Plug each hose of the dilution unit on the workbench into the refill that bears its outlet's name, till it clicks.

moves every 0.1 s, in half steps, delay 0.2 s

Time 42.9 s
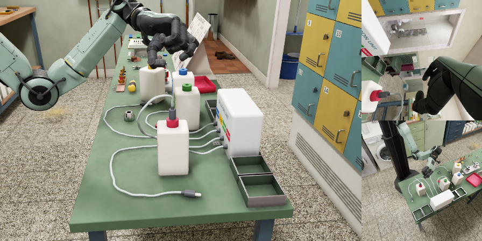C527 R496556436505564423590463475021t522528628i523584630m508552589r487548579e403580457

R511512455531516486500
R514512456529514485500
R514514456529514485500
R511514455531516486500
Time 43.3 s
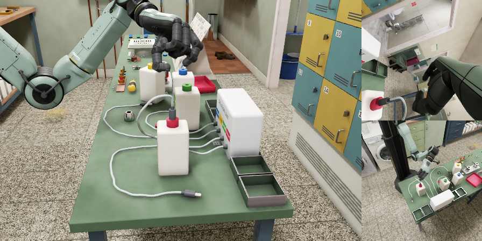C527 R499559428504580440581462456021t522528628i523584630m508552589r487548579e408579452

R511514455529516488500
R511514455528516486500
R511514455529516485500
R511516455531514486500
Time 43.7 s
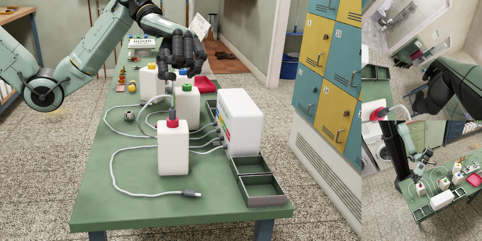C527 R502563418507591459571466438021t522528628i523584630m508552589r487548579e411578445

R510524457531514486500
R507534459528516486500
R502546466526516487500
R499556474525514489500
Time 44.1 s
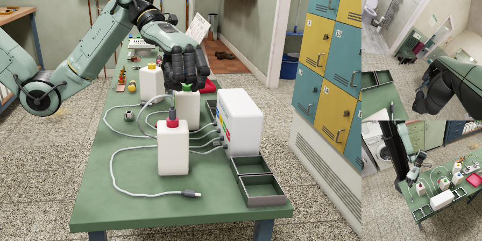C527 R504568409514597480559475423021t522528628i523584630m508552589r487548579e411578437

R494568478523514487500
R491578481523514487500
R491582484523514487500
R491584484522514489500
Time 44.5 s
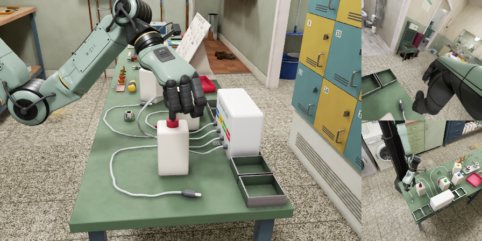C527 R504582404522598497548486413021t522528628i523584630m508552589r487548579e403584432

R491588484522514489500
R491586484523514487500
R490586482523514487500
R490582482522514489500
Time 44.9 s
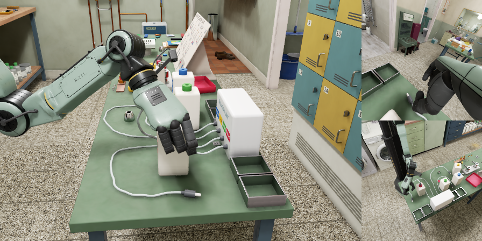C527 R503601401531595511538499407021t522528628i523584630m508552589r487548579e392589429

R492566488519512491500
R496546493513508494500
R498524494
R499506499501502499500
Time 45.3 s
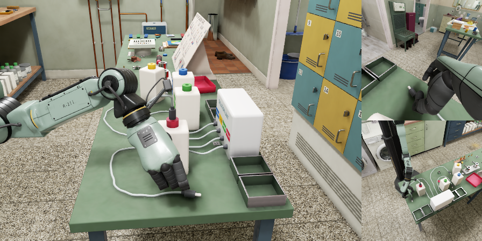C527 R501617399539589522529511405021t522528628i523584630m508552589r487548579e385592428

hold
hold
R507512505499498499500t500501500i500498500
R514524506497496497500i500499500
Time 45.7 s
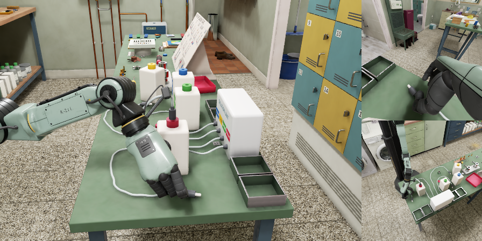C527 R501619398541588523528513405021t522528628i523584630m508552589r487548579e385592428

R516530509t501505499i501495498m500500499r500500499
R516530509497498497500t500501500i500499500m500500501r500500501
R515526508t500501500i500499500m500500501r500500501
R511522506499498499500t500506499i501494499m500500498r500500498
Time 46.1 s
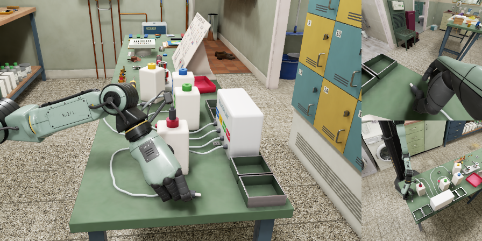C527 R504624400541588523530511405016t523531628i523581629m508552589r487548579e385592428

R510518505t500499500i500500501m500501500r500500499
R507516505t500499501m500500501r500500501
R503510503
Ri500501500r500500501
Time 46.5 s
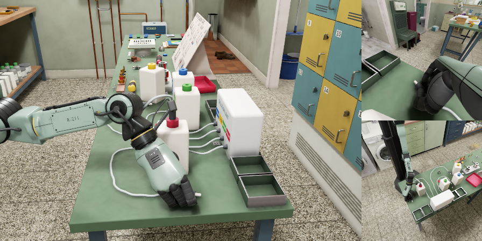C527 R507629401542588523531510405014t523533628i523579630m508553589r487548579e386592429

R500500500
hold
hold
hold
R500504500t500504500i500496500
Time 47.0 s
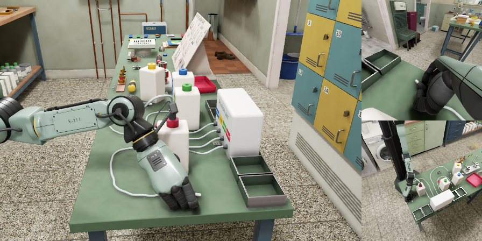C527 R507630402542588523531510405016t523532629i523581631m508552590r487548580e386592429

R500508500t500505500i501495500
R500510500i501495500
R500510500t500498500i501495500
Rt500500499i500498499m500500499
R499508501t501508496i501493496m500500497r500500497
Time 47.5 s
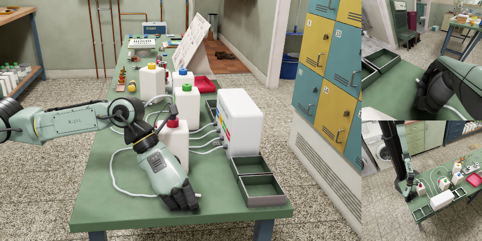C527 R507631401542588522531509405010t523535629i524576630m508552590r487548580e386592429

Rt501516493i502488494m500499496r500500496
Rt501516493i502487494m500500496
Ri502486495m500500496r500500496
Rt502513495i502486494m500500496
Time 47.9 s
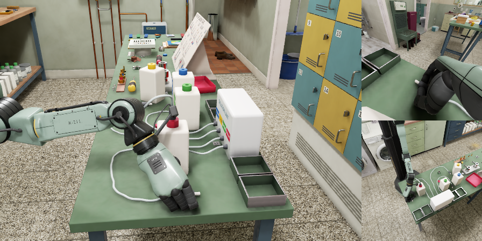C527 R507632401542588522531509405003t522540626i525572628m508552586r486548577e385592429

Rt503514495i503485493m500500496r500500497
Ri503485493m500500496r500501497
Rm500500496r500501497
hold
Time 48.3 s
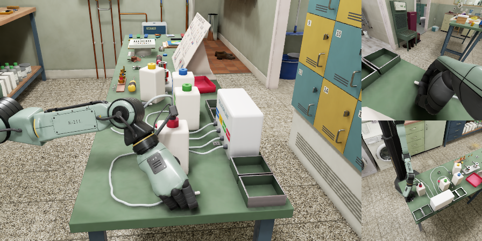C527 R507631401542588522531509405002t522540627i525571629m508552581r486549573e385592429

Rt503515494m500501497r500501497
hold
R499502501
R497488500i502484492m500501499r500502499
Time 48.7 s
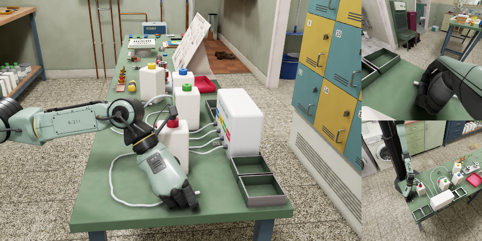C527 R507631401542588522531509405002t522540627i525571630m508553577r486550569e385592429

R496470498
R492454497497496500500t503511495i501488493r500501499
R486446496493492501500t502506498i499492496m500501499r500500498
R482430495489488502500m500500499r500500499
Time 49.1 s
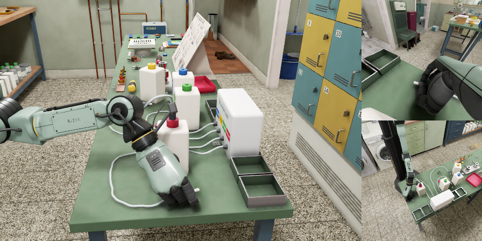C527 R506627401542588522531509405003t522540627i526570630m508554576r486552568e385592429

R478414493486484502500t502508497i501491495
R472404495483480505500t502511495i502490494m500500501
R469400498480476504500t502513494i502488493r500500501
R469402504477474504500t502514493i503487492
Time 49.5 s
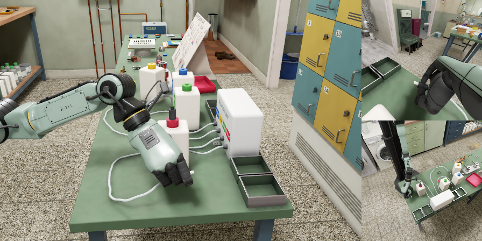C527 R501610400539590518541501409004t523539628i524570630m508554575r486552566e384592428

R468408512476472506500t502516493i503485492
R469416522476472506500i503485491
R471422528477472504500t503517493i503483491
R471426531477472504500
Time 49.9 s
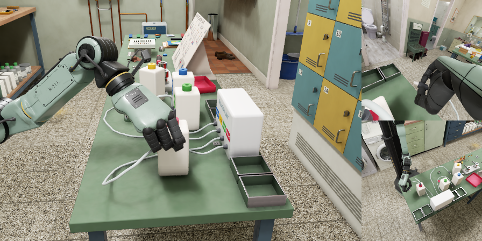C527 R494589401533594508558487420003t523540627i524570630m508555576r486552567e386592429

R468426531476472506500
R470430532476472506500
R474434537477472507500
R483448544477472507500
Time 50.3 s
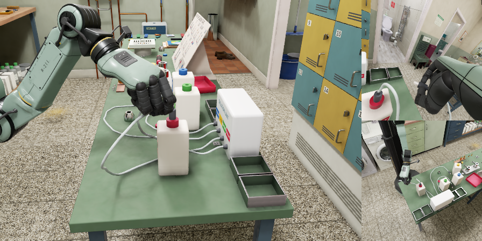C527 R487573407529596497574475437003t523540628i524570630m508555576r486552567e389591430

R494464553476472506500
R508482563474474507500t503515493i503485491
R516496569474474507500t502511496i502489494m500500499r500500499
R523508574474474507500t502507498i502492496
